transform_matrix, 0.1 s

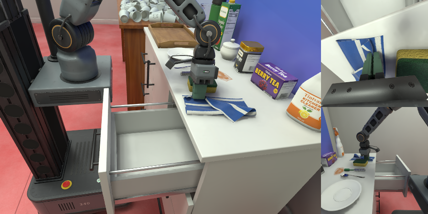R 465 -270 819, -3 -24 -97, 16 96 -25, 3. Camera 219 -758 1158, 19 78 -60, 98 -19 7
matrix: -0.987 0.156 -0.034 0.465 0.160 0.957 -0.243 -0.270 -0.005 -0.245 -0.969 0.819; gripper: 0.003

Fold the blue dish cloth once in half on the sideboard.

matrix: -0.987 0.157 -0.035 0.465 0.161 0.957 -0.241 -0.270 -0.005 -0.244 -0.970 0.820; gripper: 0.018
